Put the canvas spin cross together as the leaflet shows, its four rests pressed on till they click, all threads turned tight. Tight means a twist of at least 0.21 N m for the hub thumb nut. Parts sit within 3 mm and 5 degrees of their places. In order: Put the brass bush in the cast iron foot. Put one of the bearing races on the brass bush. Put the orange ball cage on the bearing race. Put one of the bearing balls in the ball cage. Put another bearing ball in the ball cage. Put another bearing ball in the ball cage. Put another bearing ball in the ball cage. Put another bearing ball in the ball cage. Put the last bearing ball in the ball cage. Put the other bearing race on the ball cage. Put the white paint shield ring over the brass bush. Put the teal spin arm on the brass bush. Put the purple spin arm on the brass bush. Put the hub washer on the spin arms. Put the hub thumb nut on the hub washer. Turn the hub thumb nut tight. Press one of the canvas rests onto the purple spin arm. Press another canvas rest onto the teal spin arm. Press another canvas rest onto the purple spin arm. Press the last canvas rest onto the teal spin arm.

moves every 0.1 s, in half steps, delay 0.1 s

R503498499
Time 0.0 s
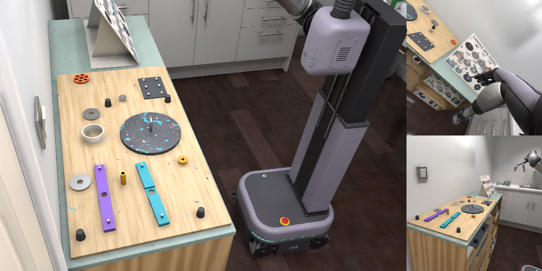C542 R512638645500600500403500477081t513490603i518589604m503590605r489590602e559618588

R501498496
R502498494497500501500
R502496490496500500500
R501494486491500501500e510486502
R499492480487500501500e516478502
R497492475485498500500e521472502
R496494471482496502500e520470504
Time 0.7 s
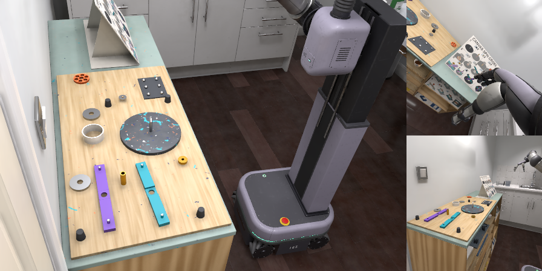C542 R512637643500600495403499477081t513490603i518589604m503590605r489590602e560617588

R492502467482492502500e522472504
R487514467481486503500e519474507
R482528465485480505500e515478510
R474544462486476508500e513482511
R469558458489470511500e510486513
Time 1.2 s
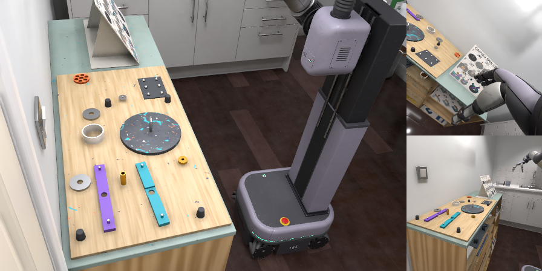C542 R509639636499598482405494470081t513490603i518589604m503590605r489590602e564611589

R467568448490466513500e508490514
R467572437490464515500e508490514
R465574424489462517500e508490514
R467572410489460522500e507488516
R471568394489458523500e509488514
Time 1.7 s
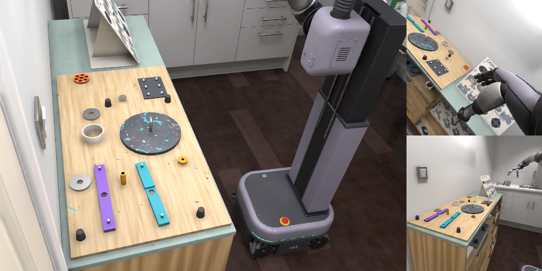C542 R502653625496596474416482449081t513490603i518589604m503590605r489590602e566608592

R475562376490456526500e512486513
R483554358488454530500e512486513
R491544342488452532500e514484514
R502532327486450535500e514484514
R512520316487450538500e516484515
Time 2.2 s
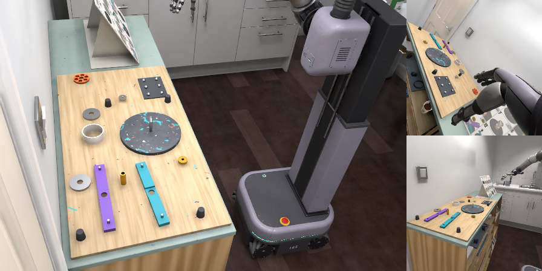C542 R496666598488592463442463427081t513490603i518589604m503590605r489590602e569606595

R527512306486450542500e514486514
R541504301486450546500e511488515
R558498297487450551500e509490514
R573486297487450555500e507492516
R592470300486452559500e507492516
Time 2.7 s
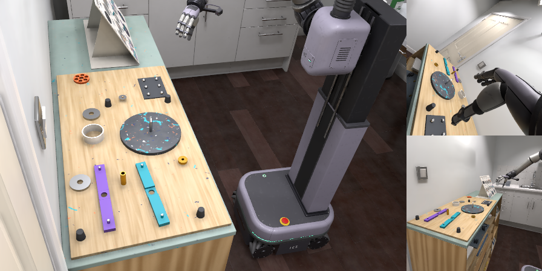C542 R501670557477582448486444418081t513490603i518589604m503590605r489590602e571603597

R606454307483454560500e508494518
R609452321488464551500e503498520
R587466349498482532500e489508523
R549488386510506506500e475518525
R510508425519524484500e466528525
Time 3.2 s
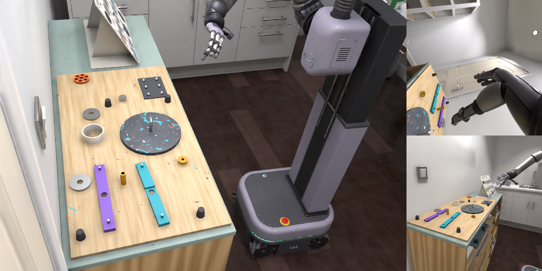C542 R521662517465567434531442425081t513490603i518589604m503590605r489590602e572602601

R485516456522538470500e462532526
R473516475524544466500e462534526
R472510489522548466500e466534527
R471502502519550467500e468536526
R471496512519550469500e472536528
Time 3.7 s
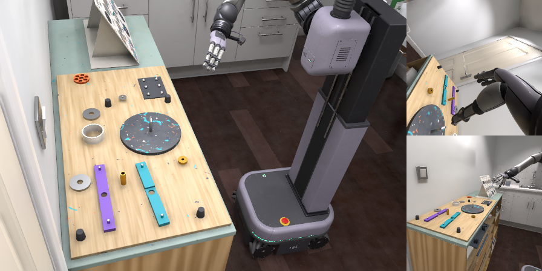C542 R519665507465581454502452413081t513490603i518589604m503590605r489590602e565608606

R472490523516550470500e473534526
R473488530516550470500e475532525
R476486538514550471500e478530524
R478484545514548471500e482530523
R480482550513546473500e485528522
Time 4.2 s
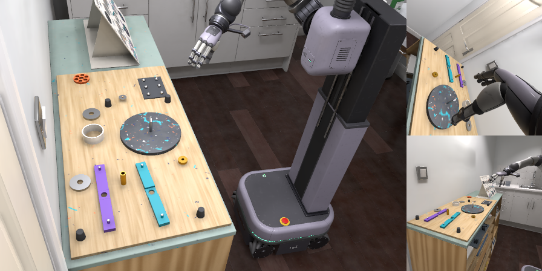C542 R514663512472593476460467415081t513490603i518589604m503590605r489590602e559615612

R483482554512544475500e486526520
R485482554511542477500e488524519
R490484554511540478500e489522517
R492484553508536480500e491520518
R495486552507532481500e492518516
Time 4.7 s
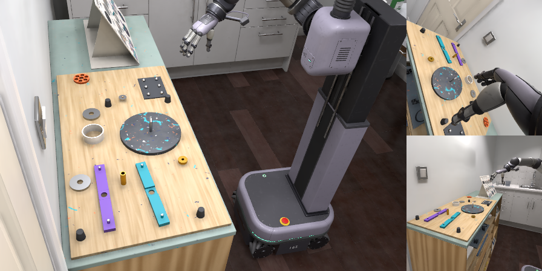C542 R510660524485599491430483430081t513490603i518589604m503590605r489590602e556621616

R496486548507528483500e494516515
R497488542508526486500e494516510
R499490536507522488500e495512507
R500492528506518491500e497510507
R502494522503514493500e497508507
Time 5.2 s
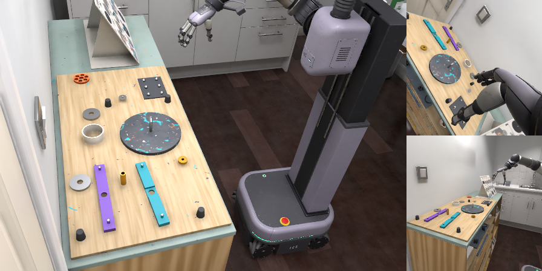C542 R509658534497600498416496446081t513490603i518589604m503590605r489590602e555624619

R502494516502510494500e499506504
hold
hold
hold
hold
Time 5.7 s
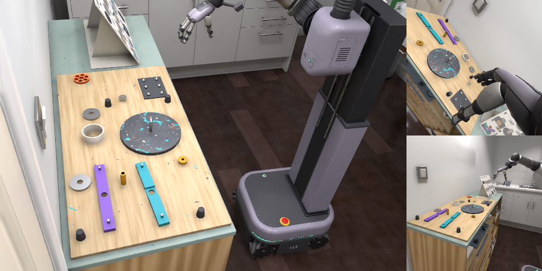C542 R509657538500600500412500452081t513490603i518589604m503590605r489590602e555625620

hold
hold
R503498497
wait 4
R503508499e500508500
R503522499e500524500
R503542499e499542502
R503558499e499552502
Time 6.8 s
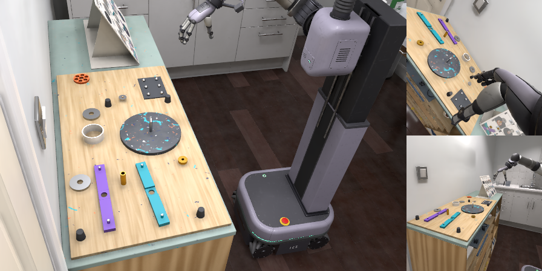C542 R509658538500600500412500452081t513490603i518589604m503590605r489590602e555627620

R503562499e499556502
R503562499e499556502
R503554499e500554500
R503542499e501552498
Re501534496
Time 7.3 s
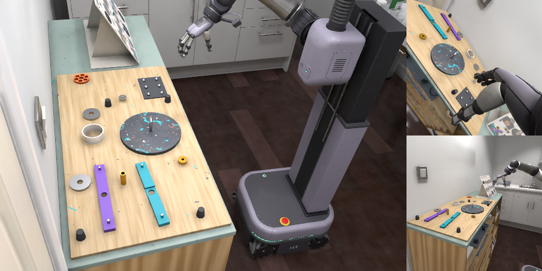C542 R509671538500600500412500452081t513490603i518589604m503590605r489590602e555638620

hold
hold
hold
hold
hold
B503503500
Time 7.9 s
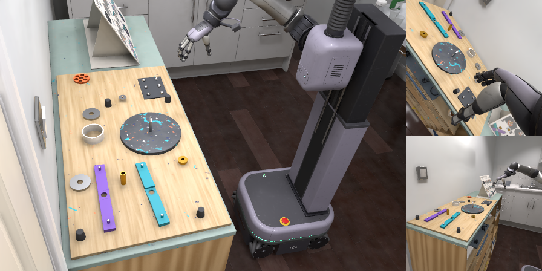C542 R510674538500600500412500452081t513490603i518589604m503590605r489590602e555642620

B509510501
B516517503
B523523504
R497502492 B529529504
B534535505
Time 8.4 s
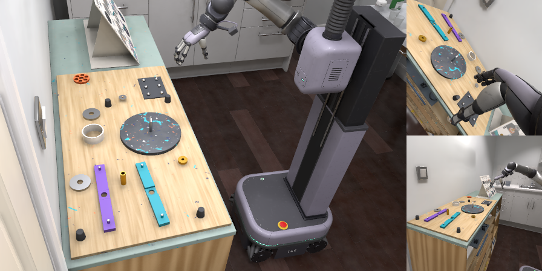C542 R506674530500600500412500452081t513490603i518589604m503590605r489590602e550642612

B539540506
B542544506
B545547506
B547549507
B549551507
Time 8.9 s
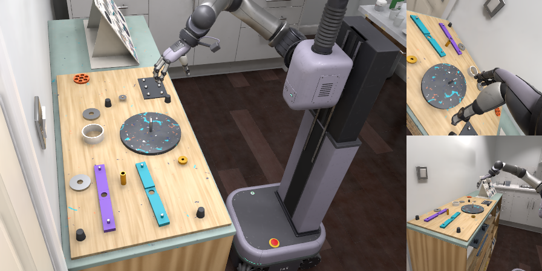C542 R491674501500600500413500450081t513490603i518589604m503590605r489590602e534642584

B549551507
B548550507
B546547507
B543545507
B540541506
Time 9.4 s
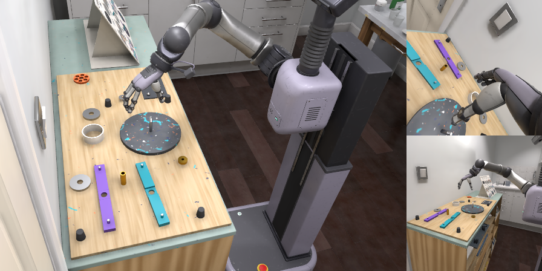C542 R474674464500600500415500448081t513490603i518589604m503590605r489590602e515642549

B535537505
B530531504
B525525504
B519519503
B512512502
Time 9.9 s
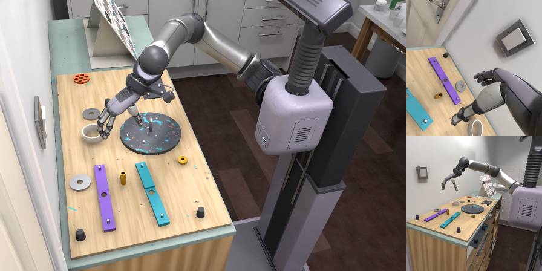C542 R463674439500600500416500446081t513490603i518589604m503590605r489590602e502642524

B505505501
hold
hold
hold
hold
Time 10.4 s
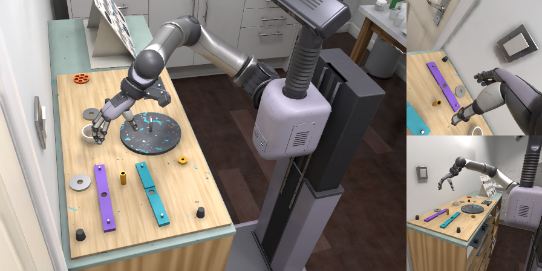C542 R461674435500600500416500446081t513490603i518589604m503590605r489590602e500642520

hold
hold
hold
E494502
E477510
E457518
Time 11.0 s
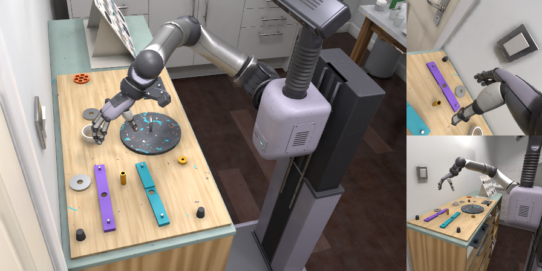C542 R461674435500600500416500446081t513490603i518589604m503590605r489590602e500642520

E450521
E462515
hold
hold
hold
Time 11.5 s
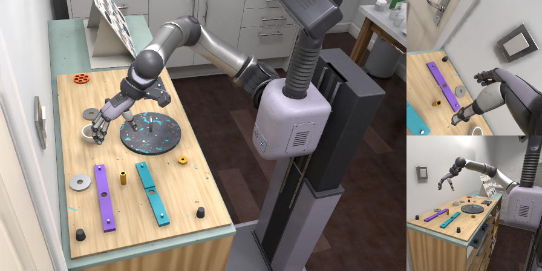C542 R461674435500600500416500446081t513490603i518589604m503590605r489590602e500642520

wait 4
Rr500499500
Ri501500500m501500500r500483501
Ri502500500r501456489
Rm502500500r502447464
Rr502464455
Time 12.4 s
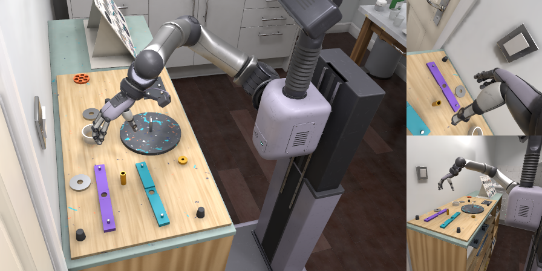C542 R461674435500600500416500446081t513490603i519589604m504590605r490569602e500642520

Rr501487466
hold
Rr500500495
R502500499t500504501i500494501m500496500
R506512500t500512501i500485501m500488500
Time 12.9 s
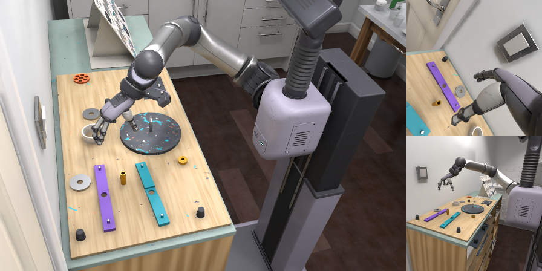C542 R461674435500600500416500446081t513489603i520589604m505590605r491533557e500642520

R510526500t500511501m500488500
R512540501t500513500i500489500m500488500
R512546501t500511500i500489500m500488500
R508554500t500512500i500488500m500488500
R506558500t500513500i500489500m500488500
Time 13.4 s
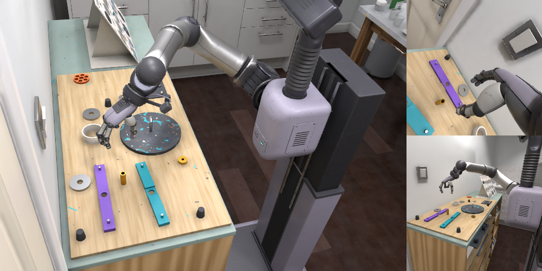C542 R463680435500600500416500446054t513506605i520571606m505573605r491533555e500644521

R504560499t500510500i500495500m500495500e490526508
R504562499t500503500i500497500m500495500
R502562499t500503500m500496500
R502562500t500506499i500495499m500495499r500500499
R502562499t500502500i500499500m500498500r500501500
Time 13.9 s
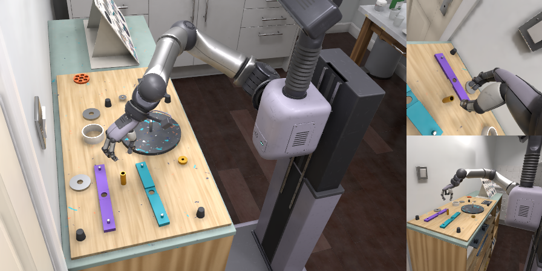C542 R463693435500600500416500446031t513517605i520560605m505561605r491533555e498648523

R502558499
R502550499r500500501e492522500
R502536499e494520500
R502524500
R502512500
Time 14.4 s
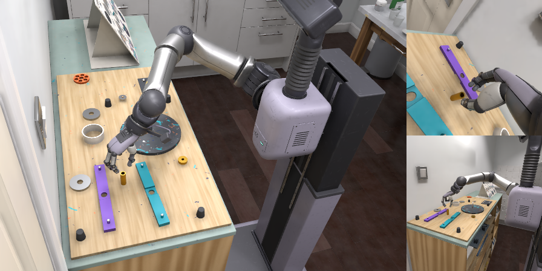C542 R463704435500600500416500446027t513519605i520559605m505559605r491534556e496653523

R502506499
hold
hold
hold
R500504500
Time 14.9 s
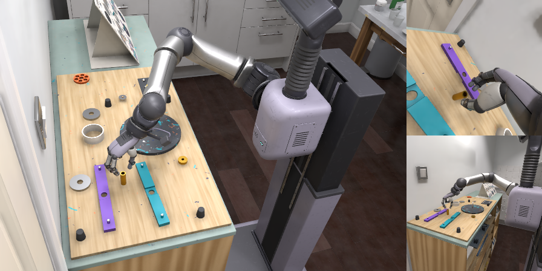C542 R463706435500600500416500446027t513519605i520559605m505559605r491534556e496654523

R500512500
R500522498
R500526498t500505500i500495500m500496500
R500524498t500506500m500495500
R500520498i500494500m500495500
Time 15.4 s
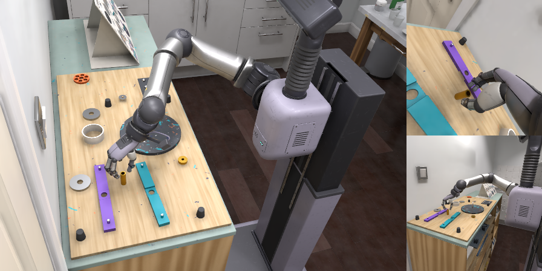C542 R463710435500600500416500446023t513521605i520557606m505557605r491534556e496655522

R502514499t500505500i500494500m500495500
Rt500505500i500494500m500495500
Rt500505500i500494500m500495500
Rt500500499i500497500m500494500
Rt500500499i500499499m500494499
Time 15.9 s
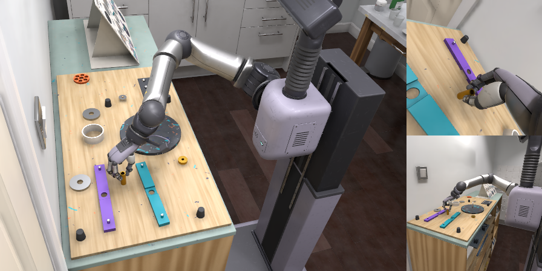C542 R463712435500600500416500446011t513527605i520550606m505550606r491534556e495656522

Rt501509497i499495498m500498498r500500499
Rt501516496i499493498m500497498r500500497
Rt501517496m500497498
Rt501514496i499493498m499495498
Ri498492497m499494497r500500498
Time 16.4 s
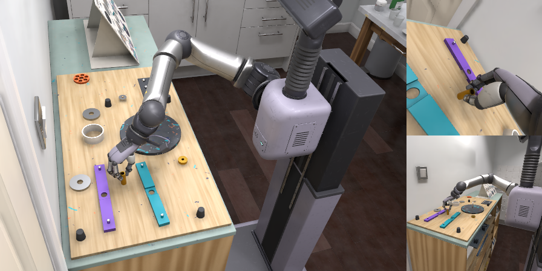C542 R463712435500600500416500446008t512529605i521549606m506550606r491534553e495656522

R500494498t502512496r500500498
R502482499r500500498
R502470500
R503462505r500500498
R505462512
